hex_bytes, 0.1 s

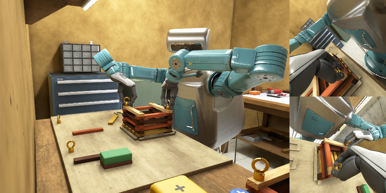R -79 198 953, 0 100 0, 97 0 -26, 11, tips 16 34 123, 21 59 123, 4 61 124. L 109 199 895, 0 100 1, 35 1 -94, 10, tips 16 -35 124, 21 -59 125, 4 -61 125. Base. Camera 338, 0 18 98, 100 -1 0

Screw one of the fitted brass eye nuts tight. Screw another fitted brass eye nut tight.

7FC7FB80180B7FA93FFFF8008008008008008008008008007FA80E8067F37FF936FFF8008008007FF80E801800800800800800800
